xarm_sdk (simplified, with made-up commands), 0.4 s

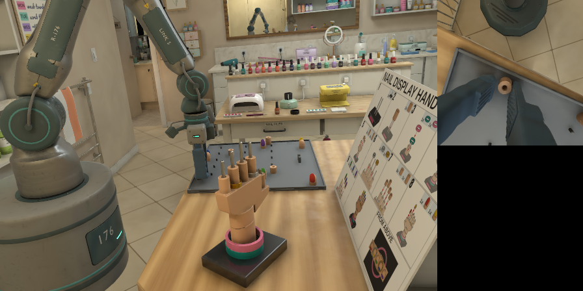R 361 199 901, 0 -1 -100, -28 96 0, 22. Camera 688 -659 1291, -29 90 -33, 96 27 -10
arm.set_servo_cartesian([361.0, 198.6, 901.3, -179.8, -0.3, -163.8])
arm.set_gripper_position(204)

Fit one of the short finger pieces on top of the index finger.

arm.set_servo_cartesian([361.0, 198.7, 901.4, -179.8, -0.2, -163.8])
arm.set_gripper_position(4)
